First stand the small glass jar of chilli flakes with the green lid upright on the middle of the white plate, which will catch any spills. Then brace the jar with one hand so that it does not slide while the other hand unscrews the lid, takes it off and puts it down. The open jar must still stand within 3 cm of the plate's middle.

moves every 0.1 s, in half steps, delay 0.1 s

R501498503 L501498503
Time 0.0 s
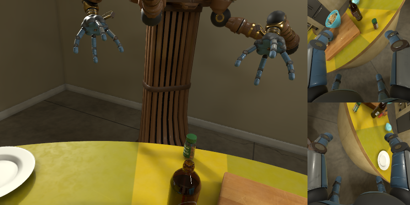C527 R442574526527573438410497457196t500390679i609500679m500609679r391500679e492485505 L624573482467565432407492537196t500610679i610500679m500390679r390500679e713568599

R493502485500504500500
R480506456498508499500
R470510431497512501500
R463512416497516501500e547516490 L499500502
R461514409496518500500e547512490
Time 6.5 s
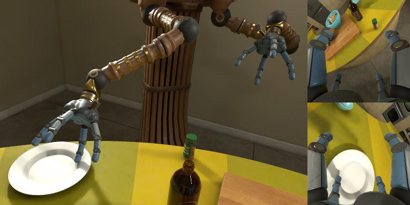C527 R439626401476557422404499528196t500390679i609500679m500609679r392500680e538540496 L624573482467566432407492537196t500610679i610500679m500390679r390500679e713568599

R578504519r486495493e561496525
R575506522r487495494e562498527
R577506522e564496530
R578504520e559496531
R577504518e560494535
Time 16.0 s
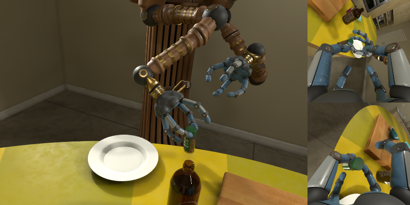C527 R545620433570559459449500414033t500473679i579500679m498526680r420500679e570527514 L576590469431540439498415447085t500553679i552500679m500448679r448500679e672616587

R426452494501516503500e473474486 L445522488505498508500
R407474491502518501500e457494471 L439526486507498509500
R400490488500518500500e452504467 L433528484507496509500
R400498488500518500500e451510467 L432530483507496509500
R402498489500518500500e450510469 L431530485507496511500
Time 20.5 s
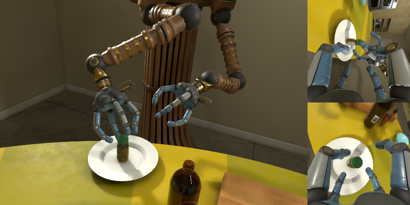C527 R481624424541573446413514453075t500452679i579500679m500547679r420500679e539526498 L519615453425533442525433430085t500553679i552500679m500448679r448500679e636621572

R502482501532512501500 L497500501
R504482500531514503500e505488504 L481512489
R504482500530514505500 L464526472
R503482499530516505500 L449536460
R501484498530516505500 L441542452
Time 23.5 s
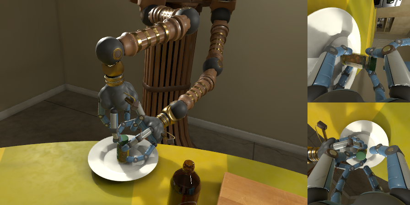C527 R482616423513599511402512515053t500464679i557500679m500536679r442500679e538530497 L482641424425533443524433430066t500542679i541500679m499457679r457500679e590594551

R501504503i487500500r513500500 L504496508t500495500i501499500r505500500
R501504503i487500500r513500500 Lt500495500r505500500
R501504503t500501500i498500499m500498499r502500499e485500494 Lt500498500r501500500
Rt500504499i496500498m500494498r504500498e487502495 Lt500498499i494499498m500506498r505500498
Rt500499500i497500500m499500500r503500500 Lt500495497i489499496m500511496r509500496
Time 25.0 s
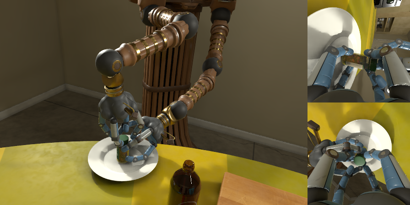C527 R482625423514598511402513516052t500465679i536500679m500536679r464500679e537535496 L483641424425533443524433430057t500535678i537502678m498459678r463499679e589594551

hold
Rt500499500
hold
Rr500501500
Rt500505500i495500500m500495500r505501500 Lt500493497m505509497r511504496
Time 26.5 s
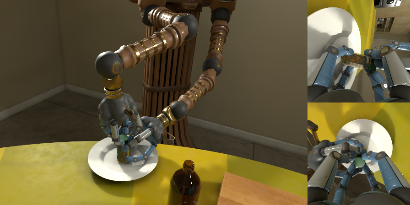C527 R482626423515598511402513516034t500475678i526500678m500528678r473499678e537536496 L482641424425533443524433430057t500536678i537502678m499460678r463499678e589594551

R501500503i473500484
Rt500520489i470500482m499469482r530501483
R499502502t500522487i467500479m499465479r533501480
Rt500523486i465501477m499464477r534501478
hold
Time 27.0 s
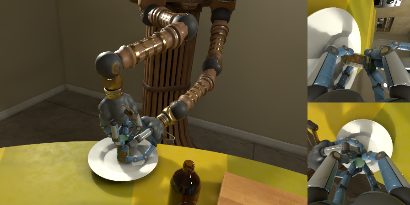C527 R482626423515598511402513516032t500475678i526500678m501527678r474499678e536536496 L483641424425533443524433430057t500536678i537502679m499459678r463500678e589594551

R501504503
hold
hold
hold
Lt500484493i476496489m505521491r523507489
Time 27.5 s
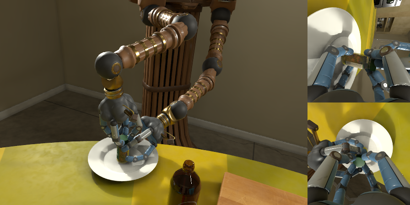C527 R482626423515598511402513516032t500476677i526500678m501527678r474499678e536536496 L483641424425533443524433430057t500536678i537502679m499460678r463500678e589594551

Lt500472485i460497477m505538480r539506477
Lt500465479i451497467m505547471r548505468
Lt500465478i452495467r547506467
Li457492471
R499504502 Li461488474r547508468
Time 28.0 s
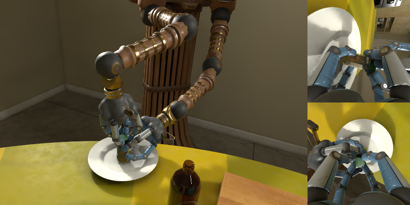C527 R482626423515598511402513516032t500476677i525500678m500527678r474499678e536536496 L482641424425533443524433430051t500534677i530507675m497463677r465498678e589594551

Lm508544473r547509468
hold
R499504502499498502500 Li460487473r547510467
R499504502499488502500i466500478r534503479e492502499 Li461486474r547511467
R499504504497476501500
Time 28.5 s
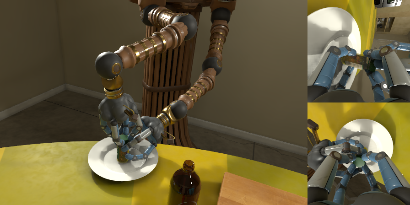C527 R482626423515598512402513514032t500476677i525501678m500527678r474498678e536536496 L482641424425533443524434429051t500533677i530507675m497463677r465498677e589594551

R496504505497470501500
R496504505499466504500t500523487i467497479m503464478r535506478 Li461485474m509544472r547513467
R496504505499466504500m506465478
R494504504499466502500i469495480m508465478r535509477 L506498507t499468480i461484475m510544472r547514467
R494508504497466501500i468497479m505466478r532506479
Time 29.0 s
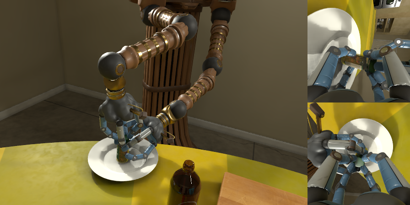C527 R482626424511598515402513486024t500481675i524503677m495524677r477493677e536536496 L482640423426533442525433430050t500532676i530506675m495463677r465498677e589594551

R494508504499464502500e496508500
R496508505499464504500 Lt499469481i461484475m513544472r548515466
R497506503499466504500
R494506504499476504500 Lt499470482i462483475m515544471r548516465
hold
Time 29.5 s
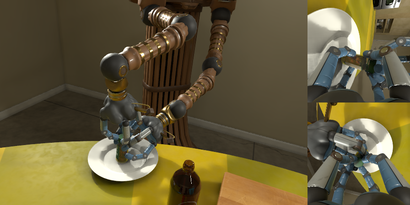C527 R482626423508598517410514460024t500481675i520507676m489524677r476489678e535537496 L482640423426532441525432431049t500531675i530505675m494463677r464498678e589594551

L507500509t499470482i462482475m516544471r549517464
Lt499470482
Rt500517489i472493481m508468479r533509478 Lt499472484i464481478m517542473r546518467
R498502506499498502500t500511494i481493488m508476486r525508485 Lt498477488i471480484m518535479r540519473
R500496504500500500500t500498500i498496498m508493496r508508495 Lt498482492i479479489m519528485r533518480
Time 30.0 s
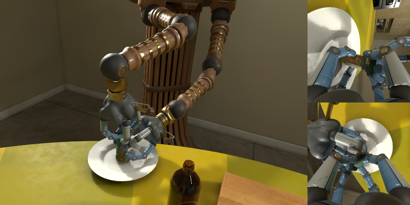C527 R482626423508598517410515459024t500480675i520507676m489524677r476489677e535537496 L482640423426533441525432431049t500531675i530505675m494463677r464498678e589594551

R501492503t500488503i511496502m508507501r494508500 Lt498485494i483481492m520524488r529516484
R500488504499498502500t500486504i512496503m508510502r490509502 Lt498487494i485483493m520521489r525515486
R504480506497498501500t500487504i510495502m506512503r487509504 Lt498487494i487484494m519518491r523513488
R504474506496498499500t500496501i506495502m505507502r493505502 L505500508t498488495i488485495m517516493r521512489
R500470504493494495500i501497501m503502501r496504502 Lt498489495i489485495m516515493r520512490
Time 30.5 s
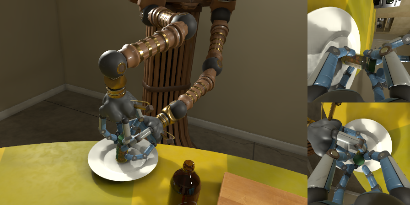C527 R482623423509598517410515459048t500466679i533502679m498533679r468499679e536536496 L482640423425533442525433430051t500533677i532504676m495463677r464499678e589594551

R499468504490490492500i499498500m501499500r500501500e494472500 Lt498489496i490486496m516514494r519511491
R499476504490482492500t500501500r501500500 Lt498490495m516513494r518511491
R501482503490470492500 L505500508t498490495m515513494
R501492503490442492500r501499500 Lt498490496i490486496r517511492
R501496503489418489500e484496496 Lt499490496i491487496m515512495
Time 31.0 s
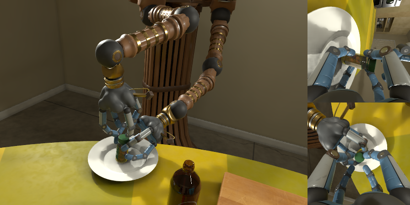C527 R482617423514598511422517440047t500467679i533500679m500533679r467501679e537529497 L482640424425533443525433430052t500534677i532504677m495463677r464499678e589594551

R501498503487408489500 Lt499490496
R499496502486406491500e484490496 Lt499490496r517510492
R500498504486406491500e482486496 Lt499490496
R503496503486406491500 Lt499490496m514512495r516510492
R503498503486406491500e485496494 Lt499490495
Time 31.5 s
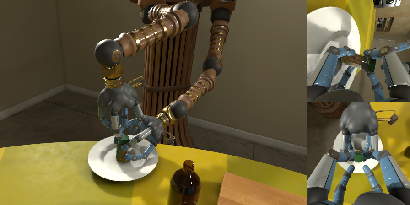C527 R482617423514598511499511401046t500467679i533500679m500533679r467500679e535525497 L482640424425533443525433430052t500534678i532504677m495463677r464499678e589594551

R503498503486406491500 Lt499490495
R501496503486408491500e486494497 Lt499490495
R501498503486406491500 Lt499490496
R501498503486406491500e486496497 Lt499490496
R501498503486406491500 Lt499490496
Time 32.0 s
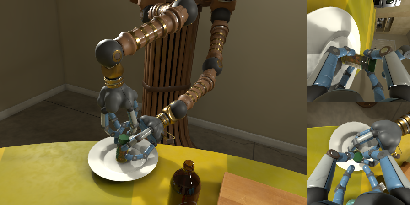C527 R482617423514598511578496438046t500467679i533500679m500533679r467500679e534522497 L482640424425533443525433430052t500534677i532504677m495463677r464499678e589594551

R501496503488410491500e484496496 Lt499490496
R501498503491440495500 Lt499490496
R501496503496476499500 Lt499490496
Lt499490496
Lt499490496
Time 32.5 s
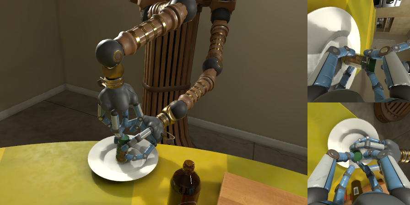C527 R482617423513598511599488488046t500467679i533500679m500533679r467500679e533519497 L482640424425533443525433430052t500534678i532504677m495463677r464499678e589594551

Lt499490496
R499502502 L505502508501500498500t499490496
R499506502 L505502508502500494500t499490496
R499508502499502497500 L504502508503500491500t499490495r516510493
R499508502 L504502506503500491500t499490495
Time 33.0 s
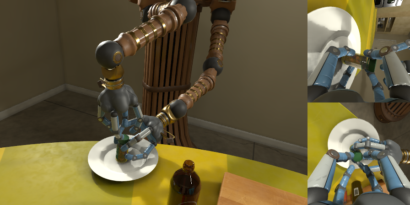C527 R482619423514598511598488488046t500467679i533500679m500533679r467500679e533520497 L482640424426535443523433429052t500534678i532504677m495463677r464499678e590594551

R499506502501500498500 L506504507505500491500t499490495
R501504503 L505504508505500493500t499490496
R501502503 Lt499490496
R501500503 Lt499490496
L507504509t499490496
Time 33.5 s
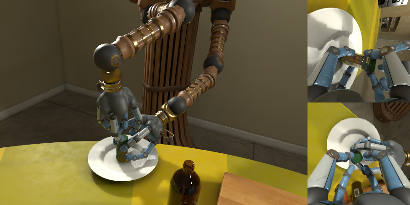C527 R481620423515598511598487487046t500467679i533500679m500533679r467500679e531521496 L482640423427540444520434427052t500534678i532504677m495463677r464499678e590590549

Lt499490496
Rt500502500i498500500m500498500r502500500 Lt499490496
R501506503t500503499i495500498m500496498r505500498 Lt499489496
R501516503t500501500i498500500m500499500r502500500 Lt499489496
R501520503t500501500m500499500 Lt499490496
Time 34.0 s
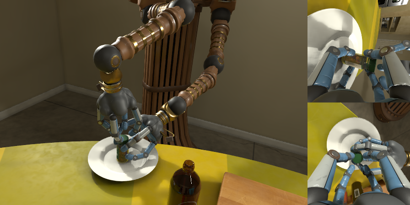C527 R481622423515598511598487487042t500469679i531500678m500531678r470500678e531522496 L482641423427540444520434427052t500534678i532504677m495463677r464499678e590590549

R501518503 Lt499490495
R501514503 Lt499490495
R503514503e484512492 Lt499490495
R503514503e489508496 Lt499490495m514511495
R501512503m498502501e493514495 Lt499490495
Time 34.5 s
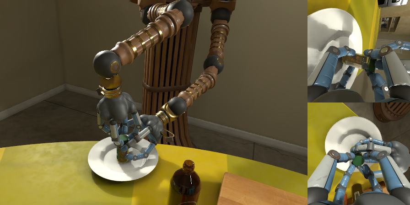C527 R481625423516598512598486487040t500470679i530501679m502529678r469500679e530524495 L482641424427539444520434428052t500534678i532505676m495463677r464499678e590591549

R501512503497500501500 L504502506501500496500t499489495
Lt499489496
Rm496503502 Lt499489496
R503508503i502497501 Lt499489496
Rm495504502 Lt499490495i493487497m514509496r515510493
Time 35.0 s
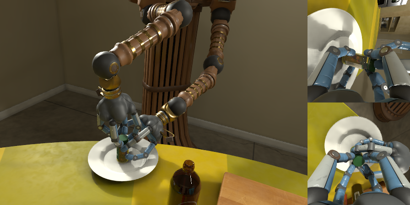C527 R481626423516598512598485487040t500470679i529502678m502529679r469500679e529524495 L482641424427539444520434428052t500535678i532505676m495463677r464499678e590591549

Ri503496501m495504501 Lt499492496i494488498m513507497r513509494
L504502508t499493497i496489499m512506498r511508495
Rm495504501 L502504507t499493497i497489499m511505498r510507496
Ri504495501m494505501 L502508505t499494498m511504499
L504510508t499494497i497489499m511503499r509506496
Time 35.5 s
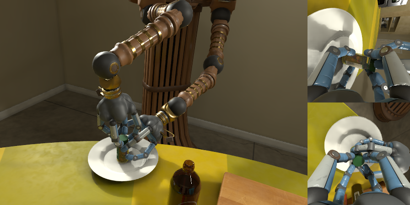C527 R481626423516598512598485487040t500470679i529501678m501529679r469500679e529524495 L482641424427539444520434428052t500535678i532505677m495463677r463499678e590591549

L504512508i498490499m510503499
Rm494506502 Lt499494497m510502499
Ri505495502 Lt499493498i498490500r509505497
Rm494507502 Lt499493498r509504497
L502508505t499493498i498491500
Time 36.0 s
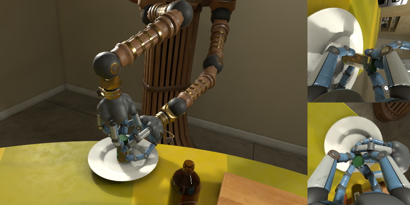C527 R481626423516598512598486487040t500470679i530501678m501529679r469500679e530524495 L482642424427539444520434428055t500537678i533505677m496462677r462501678e589591549

Lt499493498
Ri505495502m494507502 Lt499493498
Rt500502500i502496501m496503501r503500499
Rt500505500i497498501m499497501r506500500
R502506501t500505500i496499500m499496500
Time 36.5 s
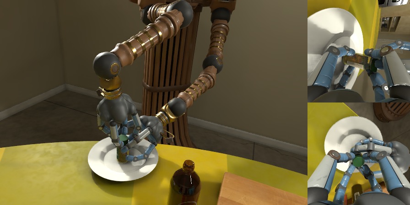C527 R481626423516598512598486487039t500471679i529501679m500529678r470500679e530524495 L482642424427540444520434428056t500537679i533504677m496462677r462501678e589591549

R502508501t500501500i499499500m499496500r501500500
R501508503t500508496i489499494m499489495r511500494
Rt500517490i475499485m499476486r524500485
Rt500526485i464499477m499465477r536500477
Rt500525485
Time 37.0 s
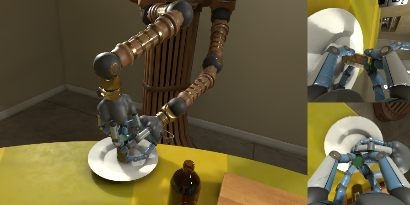C527 R481627423516598512598486487033t500473678i526501678m501526678r474500678e530525495 L482642424427540444520434428056t500537679i534504677m497462677r462501678e588590549

Ri466499479m498467479 Li498492500m508503500
hold
hold
Lt499489495i494491498m509507498r515503494
Lt499478489i478491490m509523490r531503485
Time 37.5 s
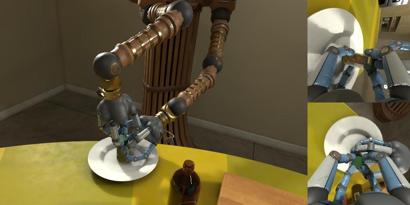C527 R481627423516598512598486487032t500474678i526501677m501525677r474500678e529525495 L482642424427540444520434428056t500537679i534504677m497462678r462501678e589590549

L502506507t499466480i462492477m508539477r546503471
Lt499463477i458492472m508544472r550503466
Lt499464478m509544472r550504466
L504504508t499465478i459491473m510544473
Lt499465478r550505466
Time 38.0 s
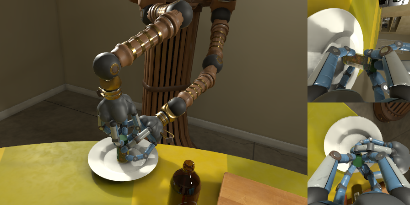C527 R481627423516598512598486487032t500474678i526501677m501525677r474500678e529525495 L482642424427540444520434427052t500535677i532505677m495463677r463500678e588590549

Lt499465478i459490473m512543473
R502506501497498501500
R502506501497484501500
R503506499497470501500i467497479m497468479 Lt499465479m513543473r550507466
R503506499497464501500 Lt499465479
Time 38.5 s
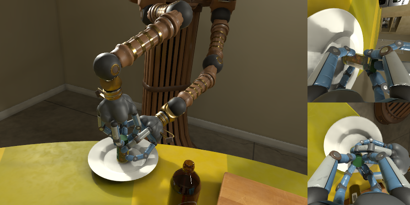C527 R482627423515598513599485495032t500474678i525503677m500525677r474499678e529525495 L482642423428541444520434427052t500534677i532504677m495463677r463500678e589590549

R501506498497462501500 L503506510t499465479m514543474r549507467
R503506499497462501500i469493480m502468480r535505478e496510499 Lt499465479i460490474
R503506499497460501500t500525485i470491481r535507478 Lt498465479m516542474
R503506497497458501500i471489482m506469481r535509478 Lt498465479i460489475m517542473r549507466
R505508498497462501500i474486484m507468480r535511477 Lt498466479
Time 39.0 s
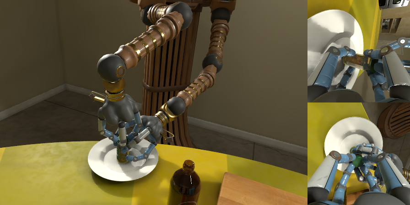C527 R482626423510598518595485528031t500474678i521507675m494525677r474494678e529526495 L483642423429541443520434428051t500534677i531504676m494463677r463500678e588589549

R505508498497474501500i475484485m509468480r535513478 Lt498466479i461489475r550508466
R504508500i475481484m511468480r535514477 Lt498466479m518543472
Ri473479483r533515478 Lt498467479
Ri473478483m511469480r533516478 Lt498467480m519543472
R502508501496494500500 L501506513t498467480i461488476r550509466
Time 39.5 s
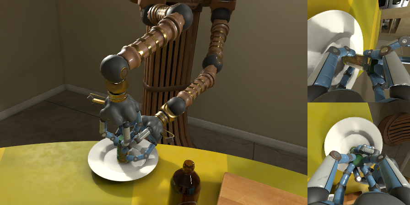C527 R482626423507598519591485539031t500474678i522509676m495524677r475494677e530527495 L483642423429540443521434428050t500533676i531504676m494463677r463500678e588590549

R502510501496484500500t499525485i473476482m511469480r533517478 Lt498467480
R504510501496472500500t499525485i472475481m511469480r533517478e503504499 Lt498468480m520543472r550509465
R504510501496468500500 Lt498468480i461487476m520543471
R502512505497470501500t500524486i468491479m502471482r530501481 Lt497468480
R500512504497478501500 Lt497469482i462486477r550510465
